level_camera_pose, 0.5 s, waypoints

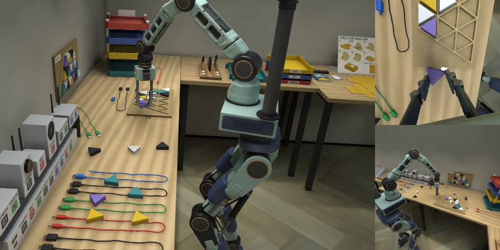R -172 698 1720, 0 100 0, 95 0 30, 46. Base. Camera 788, 3 43 90, 100 -7 0
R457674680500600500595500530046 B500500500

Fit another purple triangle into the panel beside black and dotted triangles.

R473675728500600500600500508042
